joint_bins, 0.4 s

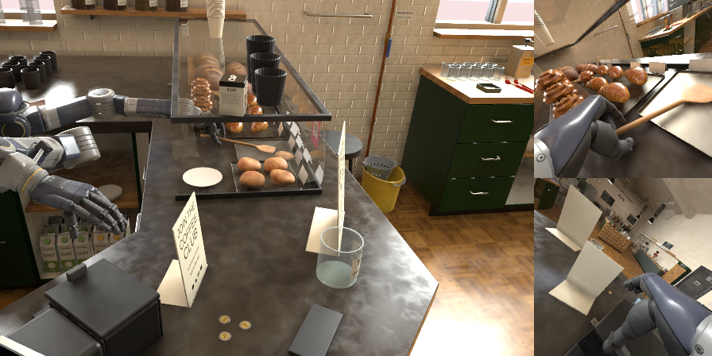R joints -6 109 61 100 -56 -99 -68, 457 -471 201, 36 -11 -93, 88 -29 38, 96, tips 15 -12 123, 21 106 124, 4 106 125, -13 107 122, -28 104 102. L joints 23 94 -91 39 45 -69 92, 772 347 21, 37 6 -93, -43 -88 -22, 17, tips 15 -25 124, 15 -69 126, 7 -44 72, -10 -40 65, -22 -40 58. Torso joints 491. Camera 645 -1258 750, 17 86 -49, 98 -17 5

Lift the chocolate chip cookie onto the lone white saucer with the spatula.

128 128 128 128 128 128 128 255 128 128 128 128 128 128 128 128 128 128 128 128 128 128 128 130 129 126 134 123 126 135 45 128 129 128 128 128 128 128 128 129 128 128 129 128 128 128 128
